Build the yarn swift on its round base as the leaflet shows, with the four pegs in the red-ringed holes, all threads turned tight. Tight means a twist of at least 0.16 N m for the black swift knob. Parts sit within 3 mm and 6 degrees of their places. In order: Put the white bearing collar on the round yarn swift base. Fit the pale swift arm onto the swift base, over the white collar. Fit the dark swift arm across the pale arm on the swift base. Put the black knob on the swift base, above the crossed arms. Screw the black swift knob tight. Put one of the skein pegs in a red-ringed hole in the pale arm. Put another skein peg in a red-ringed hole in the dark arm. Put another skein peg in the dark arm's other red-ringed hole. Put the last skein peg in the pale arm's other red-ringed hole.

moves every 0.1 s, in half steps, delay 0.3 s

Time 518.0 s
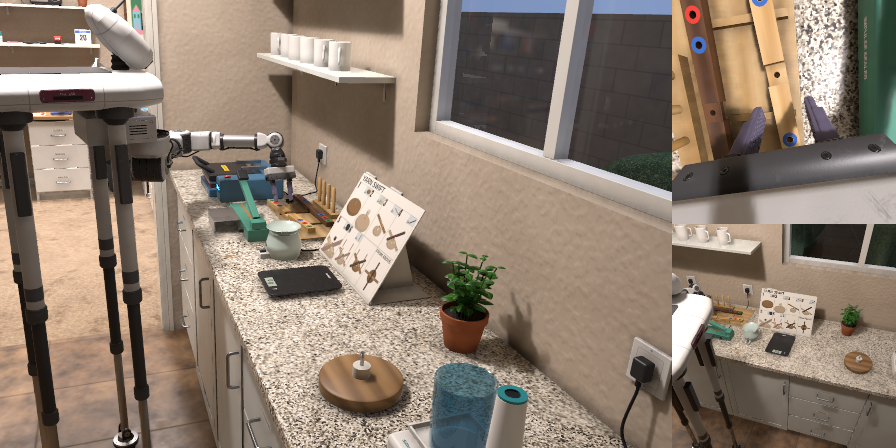C519 R456669803518592466411500454050e356616812

R512542489
R509540489
R505534489
R503518492
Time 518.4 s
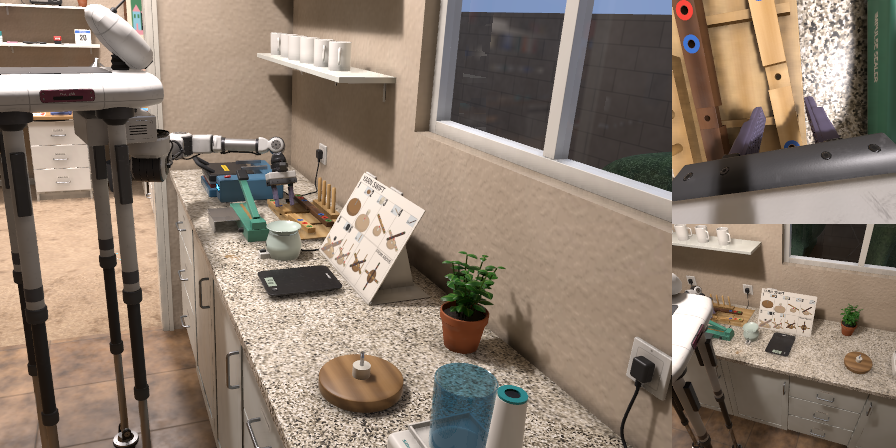C519 R458675802518592466411500454050e359620812

hold
hold
R500500500500500500460
R500500500500500500460
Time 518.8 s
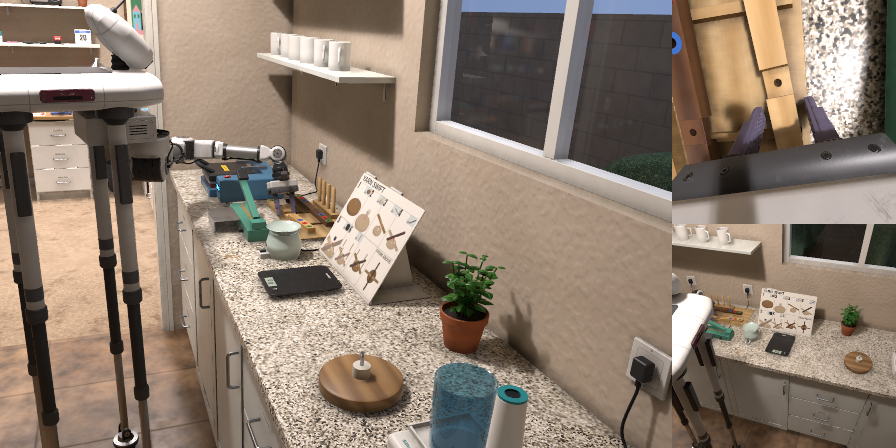C519 R459681800518592466411501454050e359622811

R500500500500500500460
hold
hold
R500500500499500502461
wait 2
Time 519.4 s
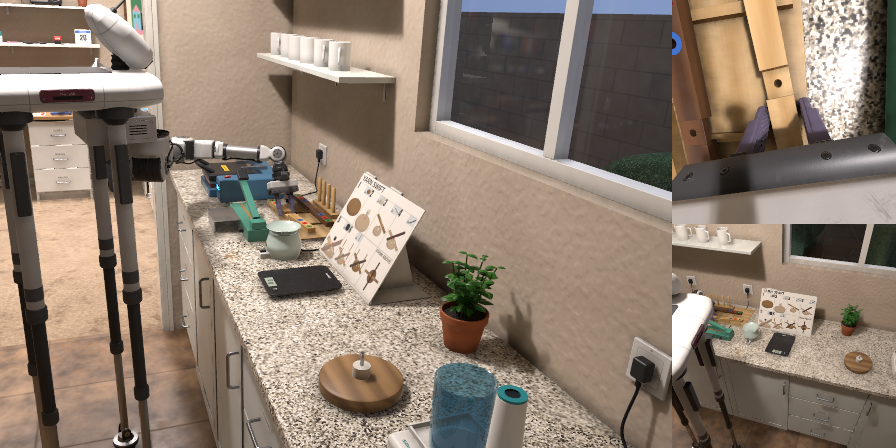C519 R459681800518592466411501454030e359622811

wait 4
R500488500
R500472500
R498450499
R497432498
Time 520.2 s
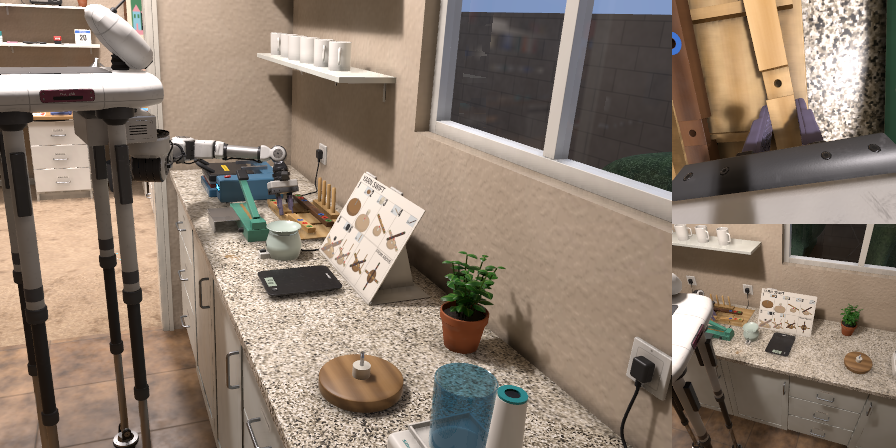C519 R459680800518592465411500454029e360622811

R493418493
R488412489
R481420485
R478432483
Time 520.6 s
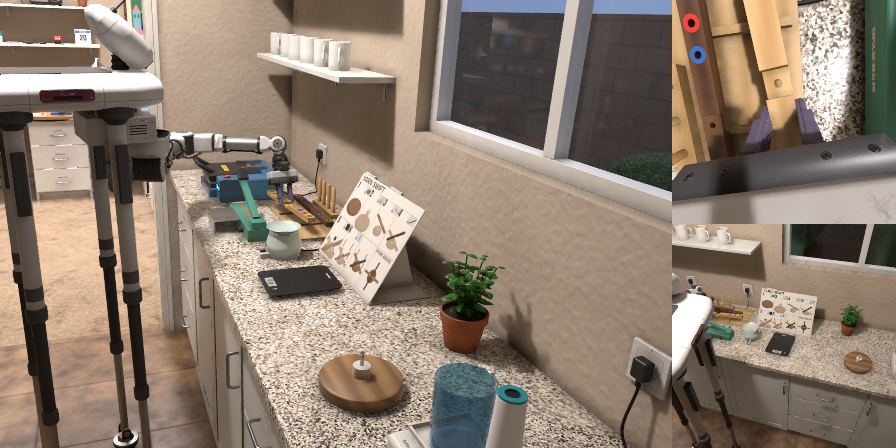C519 R459667799518592466411500454029e359615812

R481450485
R486468488500502500500
R492486494
hold
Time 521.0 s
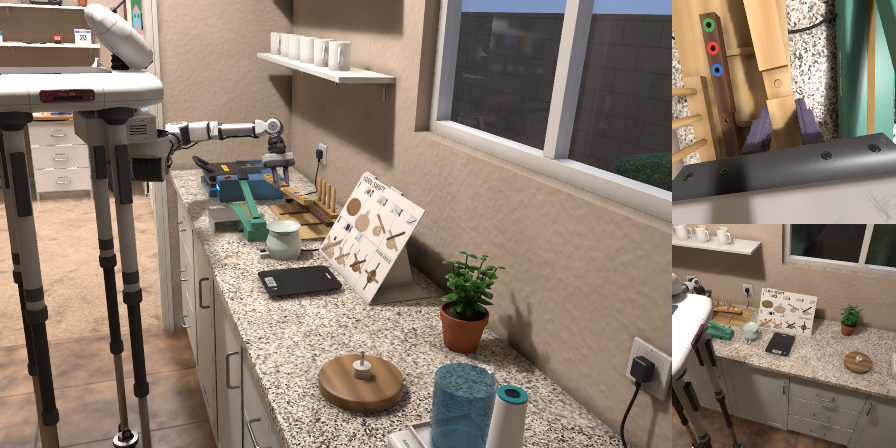C519 R454652796518592466411500454029e355608811

hold
hold
B500499499
B500496495
B500491489
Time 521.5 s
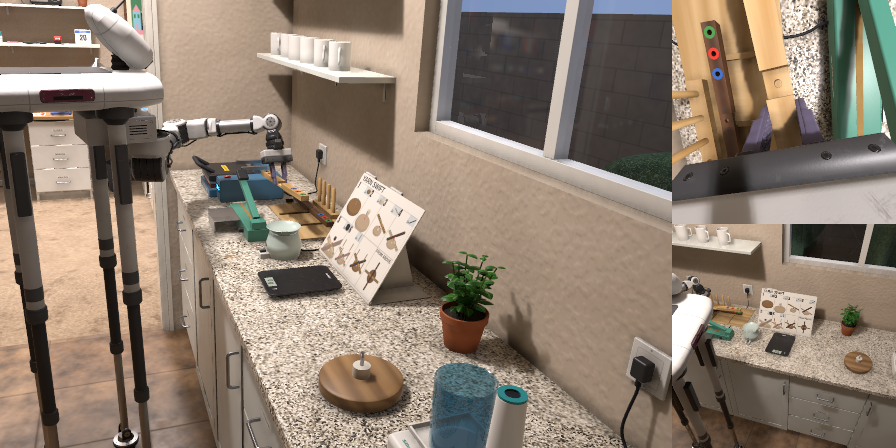C519 R453650795517592466411500455029e354607811

B500487483
B500483478
B500479473
B499475468
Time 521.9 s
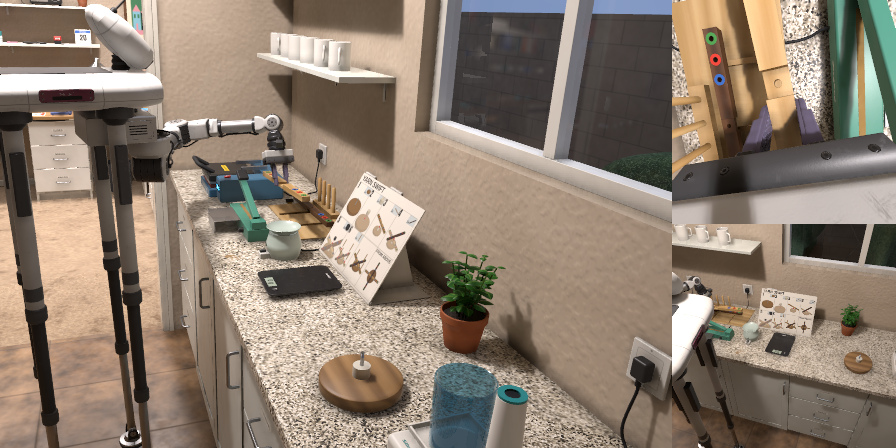C519 R457650790517592465410500457029e360607807

B499471463
R501498498 B499468458
B499465455
B498463452
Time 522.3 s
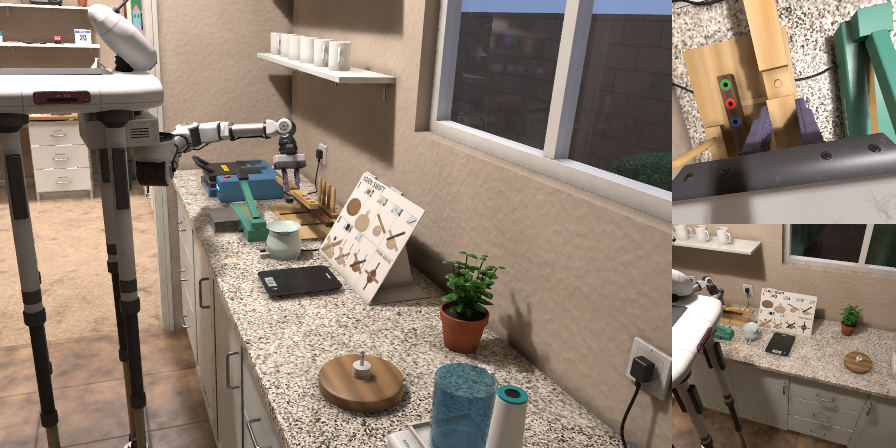C519 R470650768513592464406500465029e376607792

B498461449
B498459447
B499457445
B498457444
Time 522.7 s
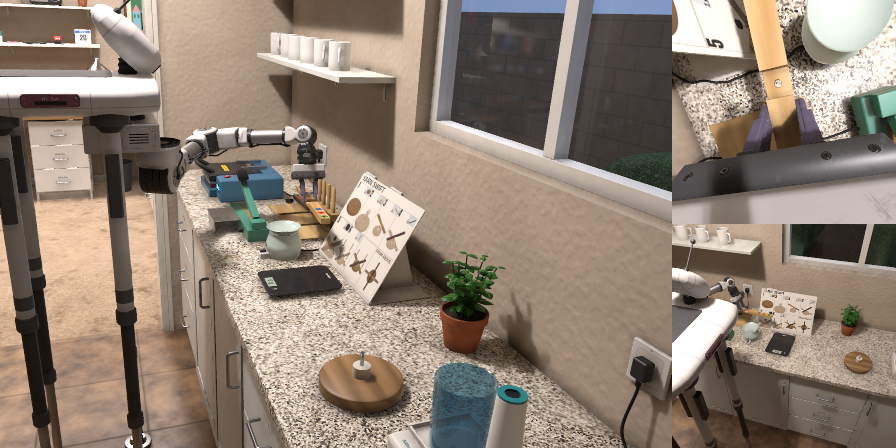C519 R488650730508592463402500478029e398607767

B498457444
B498456444
B498457444
B498458446
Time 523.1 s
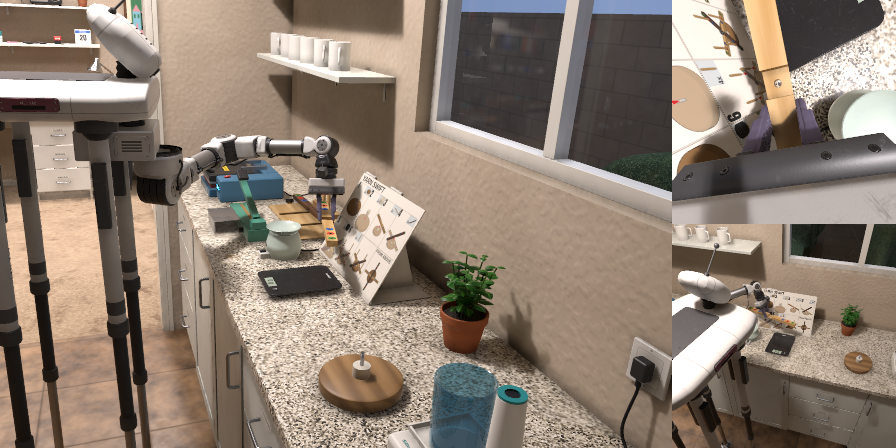C519 R501650683502592462400500495029e419607733

B498460448
B499462450
B499464453
R500500500498500500500 B499466457
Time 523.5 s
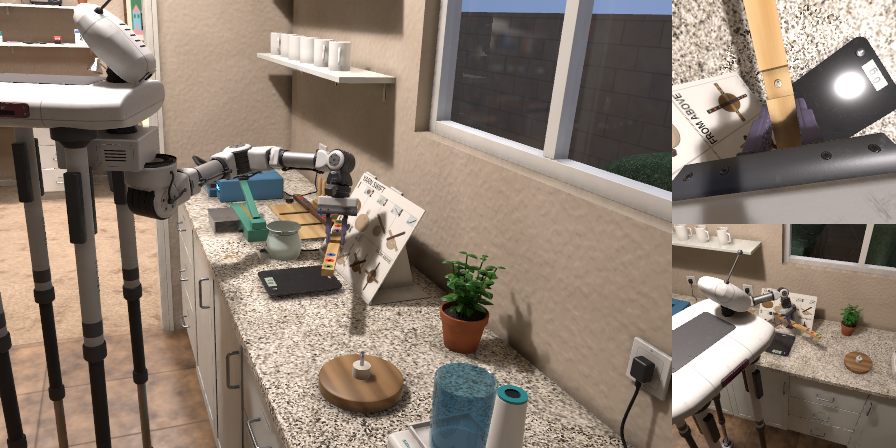C519 R506650634495592462401500511029e433607698

B499469461
B499473465
R500498502 B499477470
B500481475
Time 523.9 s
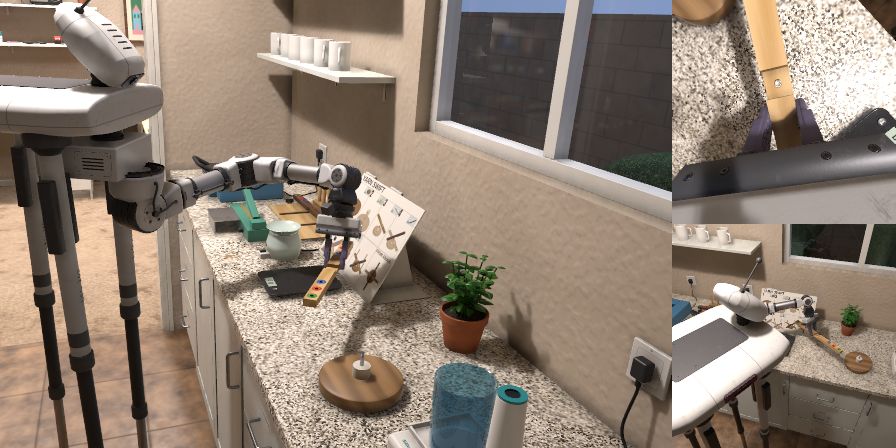C519 R504650593490592463403500525029e441607667

B500485480
B500489485
B500493491
hold
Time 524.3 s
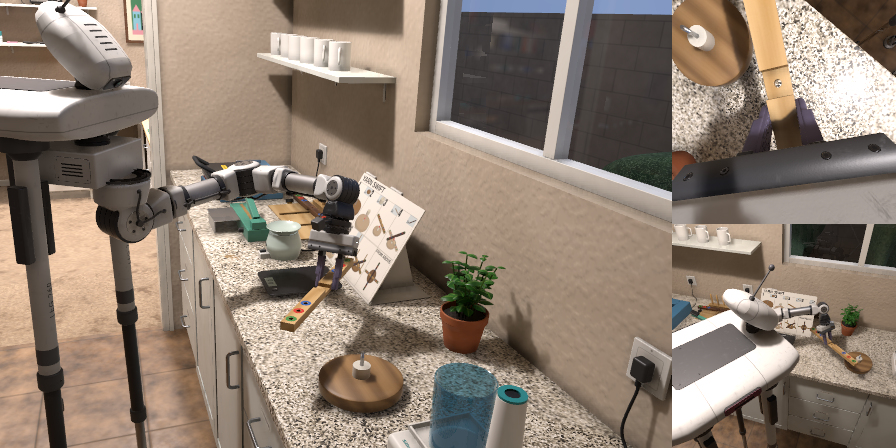C519 R500650568487592464406500533029e443607649

hold
R502500500
R508500492500494500500
R516504482500486500500
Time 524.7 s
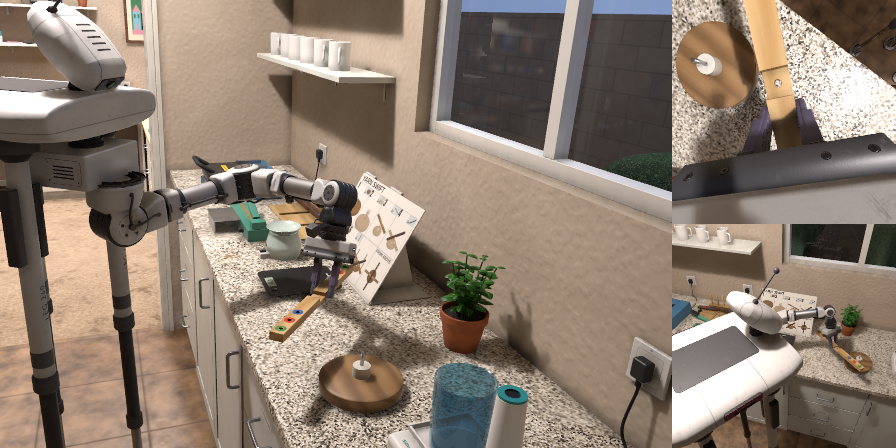C519 R498650561486592464407500536029e443607646

R526506471500478500500
R536508462500472500500
R541510457500468500500
R543510456500466498500
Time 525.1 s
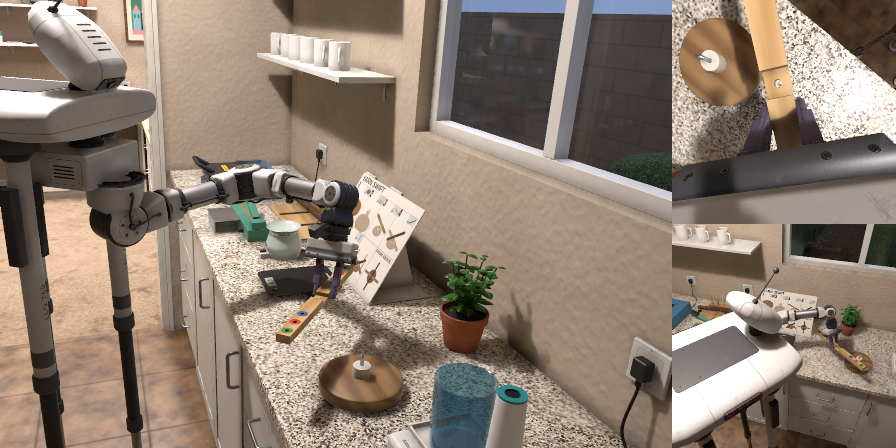C519 R501651559489592463404500529029e445607643

R543510456500466498500
R543510456498466500500
R542512454498466500500
R543512456500466498500
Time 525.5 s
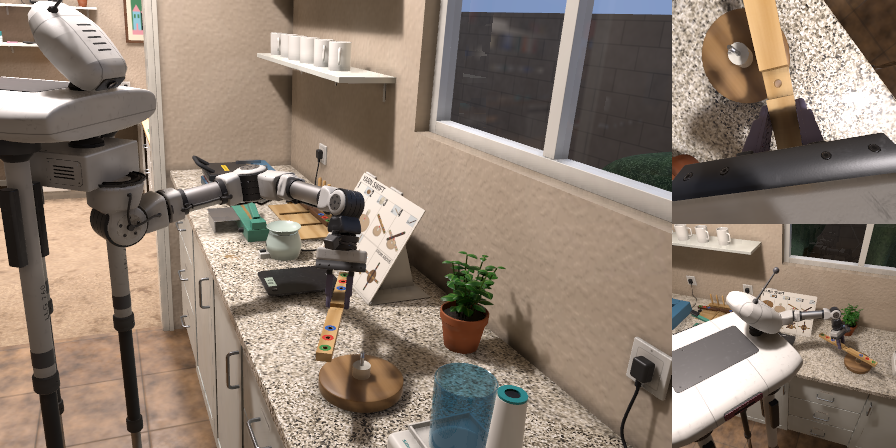C519 R510653549498592462400500504029e450605637

R543514458500468498500
R540516461500470498500
R530518470500478500500
R518516481500486500500
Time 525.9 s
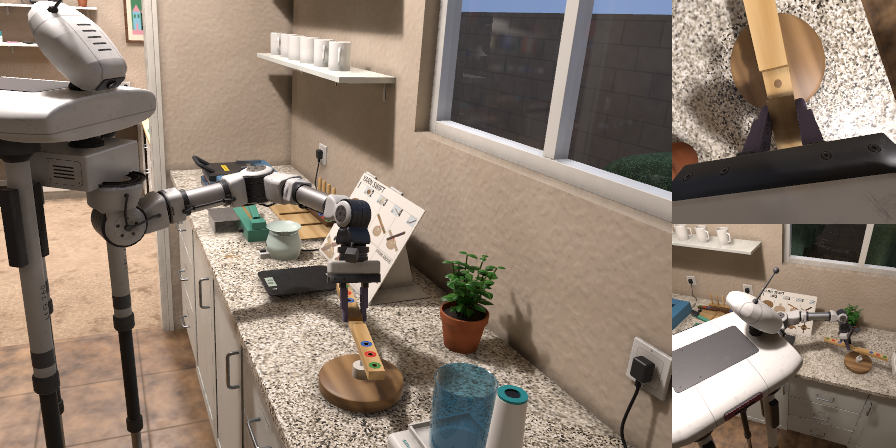C519 R519656540508592462402500479029e456604628

R508510492
R502502500500498498500
hold
hold
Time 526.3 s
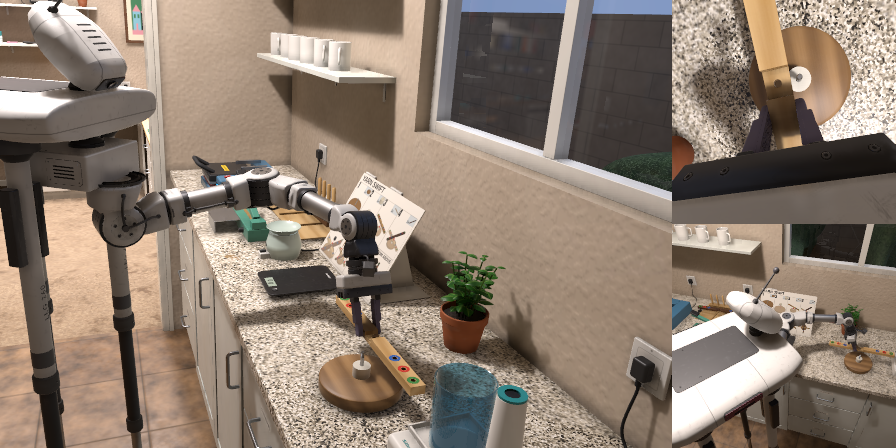C519 R525660534513592464407500464029e458604623

R500500500
hold
R498500499
R498500499
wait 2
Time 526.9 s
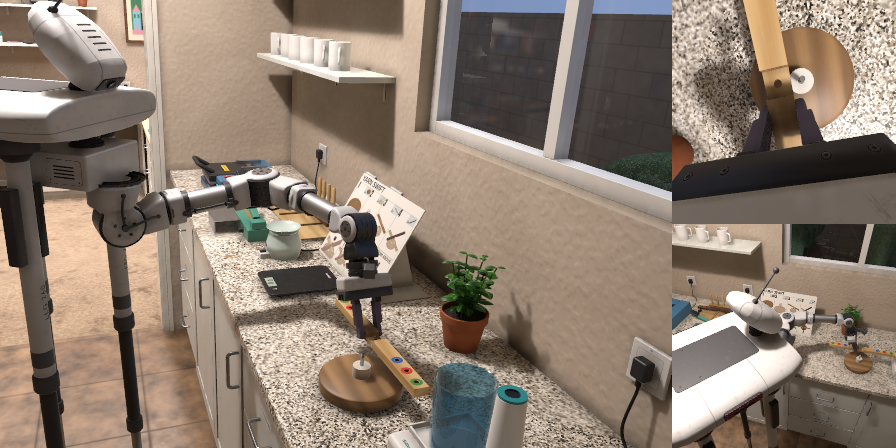C519 R525660534514592464407500464029e458604623

R486500493
R472500488
R473502490
R478504493
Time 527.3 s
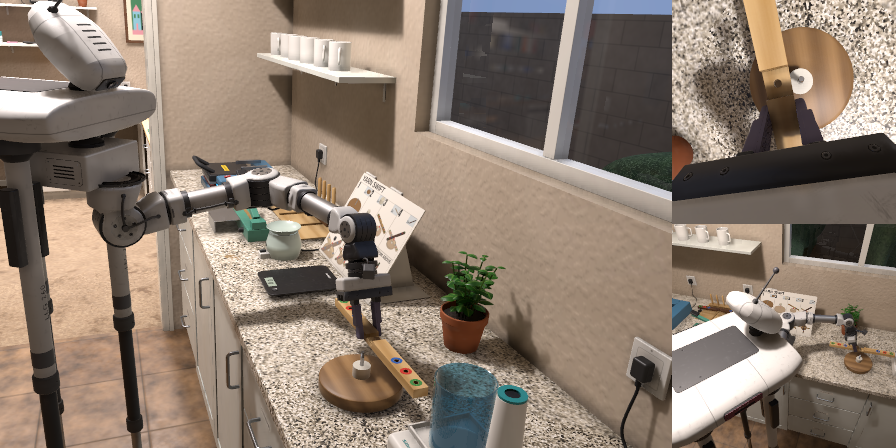C519 R524660533514592464407500464029e458604624

R484506494
R491506496
R495508497
R500512500
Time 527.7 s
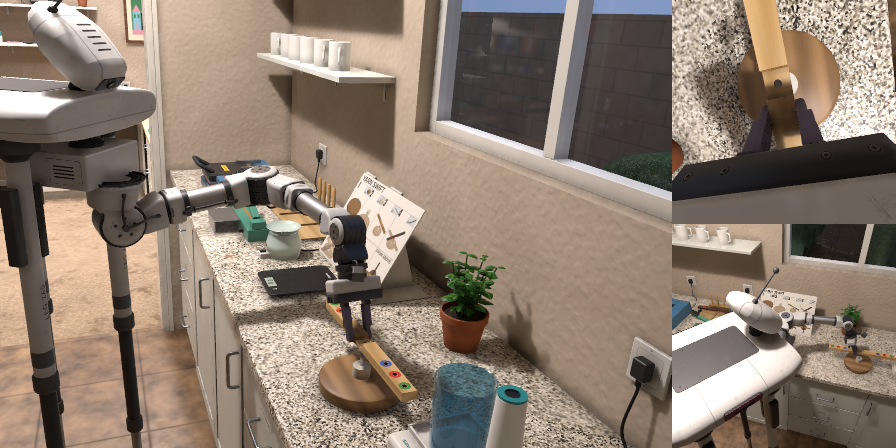C519 R519661531514592464407500464029e457603625

R500516500
R500518500
R500520500
R500520500
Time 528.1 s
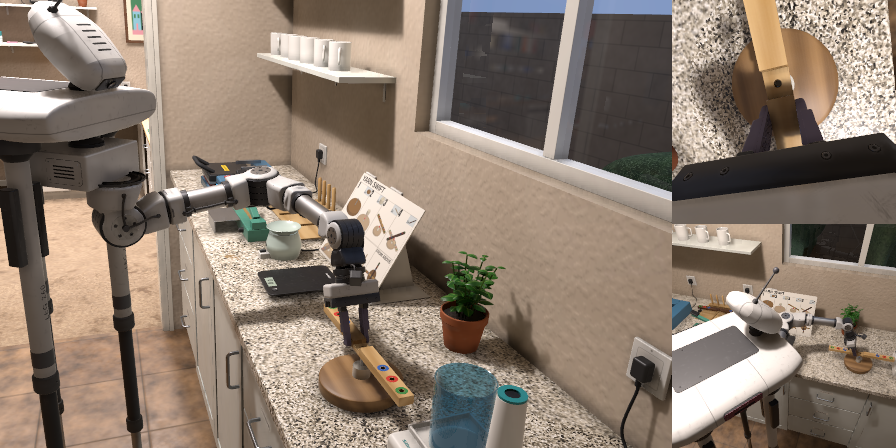C519 R518664531514592464407500464029e457604625

R500512500
hold
hold
hold
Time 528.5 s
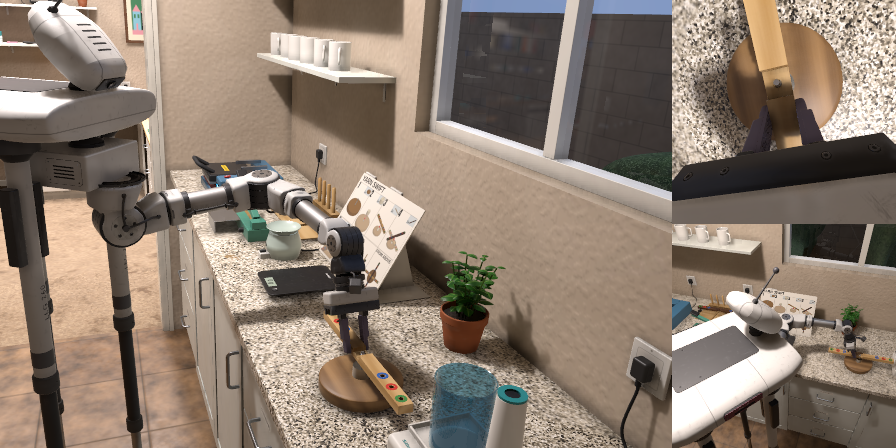C519 R518668531514592464407500464029e458606625

hold
hold
R500498502
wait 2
R500506500
R500514500
R500518500
R500516500500500500523
hold
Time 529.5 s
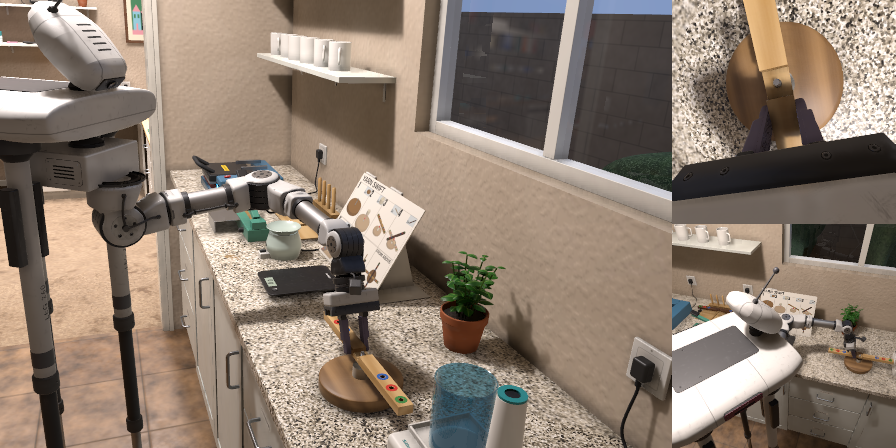C519 R518669531514592464407500464029e458607625

R498502500
hold
hold
hold
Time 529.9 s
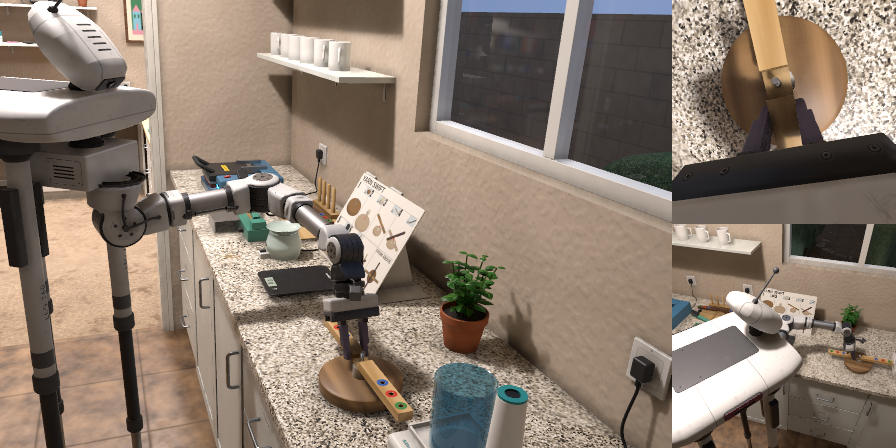C519 R518671531514592463407500464029e458608625

hold
hold
hold
hold
